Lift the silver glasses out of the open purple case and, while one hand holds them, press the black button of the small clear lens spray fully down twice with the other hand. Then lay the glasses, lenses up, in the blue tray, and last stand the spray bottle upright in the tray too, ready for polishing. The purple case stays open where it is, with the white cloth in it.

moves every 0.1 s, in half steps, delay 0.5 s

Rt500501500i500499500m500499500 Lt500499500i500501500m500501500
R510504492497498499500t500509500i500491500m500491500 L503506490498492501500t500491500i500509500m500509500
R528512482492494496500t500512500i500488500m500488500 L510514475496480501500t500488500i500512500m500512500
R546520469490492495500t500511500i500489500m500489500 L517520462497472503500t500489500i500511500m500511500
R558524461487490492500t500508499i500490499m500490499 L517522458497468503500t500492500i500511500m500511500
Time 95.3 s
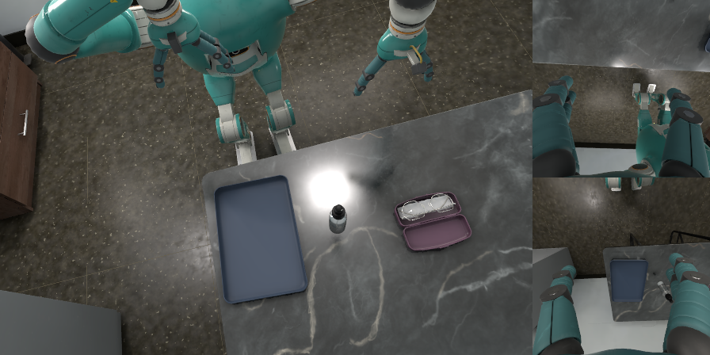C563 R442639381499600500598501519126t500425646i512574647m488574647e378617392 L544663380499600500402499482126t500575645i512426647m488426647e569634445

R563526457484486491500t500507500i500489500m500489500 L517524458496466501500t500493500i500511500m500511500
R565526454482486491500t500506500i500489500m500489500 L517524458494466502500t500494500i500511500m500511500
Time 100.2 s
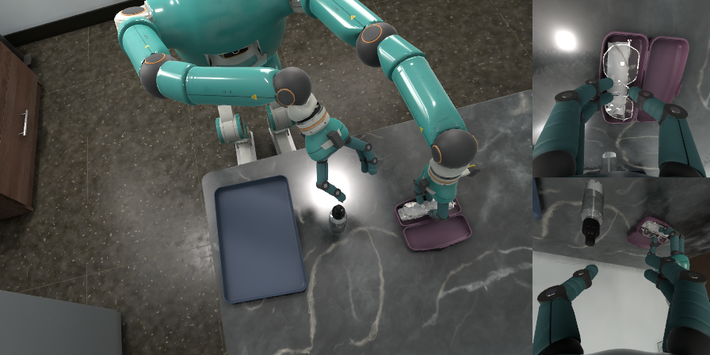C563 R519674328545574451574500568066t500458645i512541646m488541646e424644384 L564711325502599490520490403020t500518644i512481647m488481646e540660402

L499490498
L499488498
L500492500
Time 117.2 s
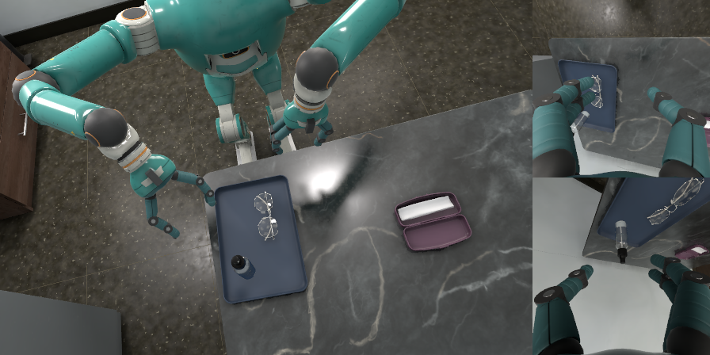C563 R433670317546574451573500568080t500451645i512548647m488548647e347646387 L492680358479598497597521513075t500546646i512455647m488455646e548631419

hold
hold
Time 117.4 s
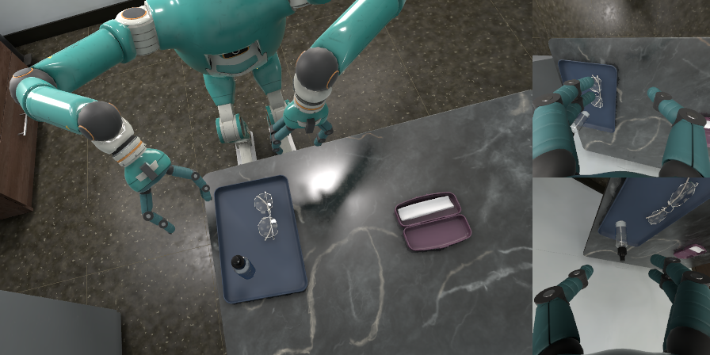C563 R433668318546574451573500568080t500451645i512548647m488548647e347645387 L492680357479598497597521513075t500546646i512455647m488455646e548631419

hold
hold
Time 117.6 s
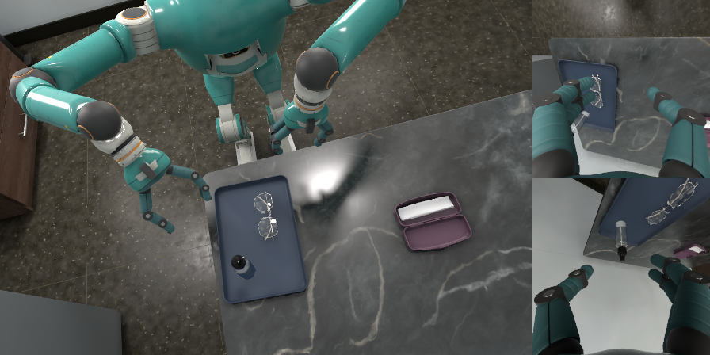C563 R433668317546574451573500568080t500451645i512548647m488548647e347645387 L492680357479598497597521513075t500546646i512455647m488455646e548631419

hold
hold
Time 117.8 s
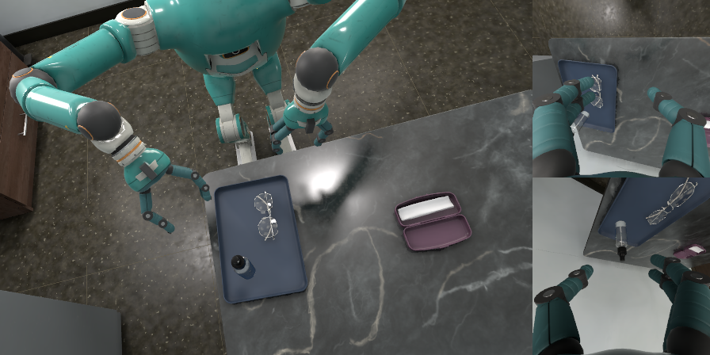C563 R433668318546574451573500568080t500451645i512548647m488548647e347645387 L492680357479598497597521513075t500546646i512455647m488455646e548631419

hold
hold
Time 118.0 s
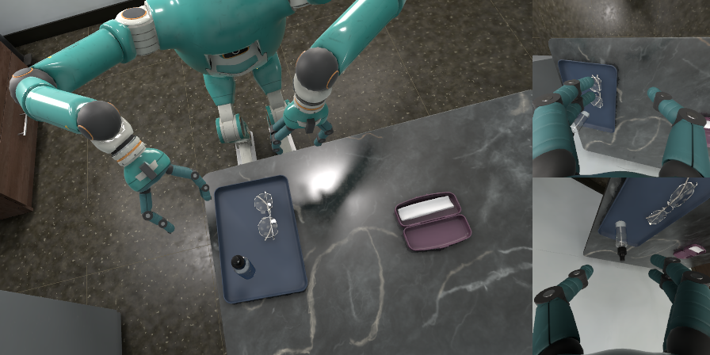C563 R433668318546574451573500568080t500451645i512548647m488548647e347645387 L492680357479598497597521513075t500546646i512455647m488455646e548631419

hold
hold
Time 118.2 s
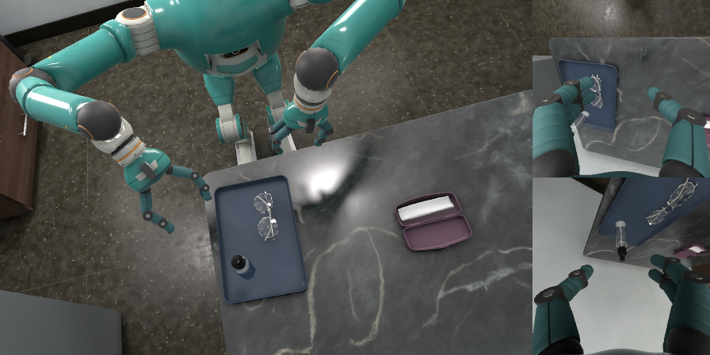C563 R433668318546574451573500568080t500451645i512548647m488548647e347645387 L492680357479598497597521513075t500546646i512455647m488455646e548631419

done
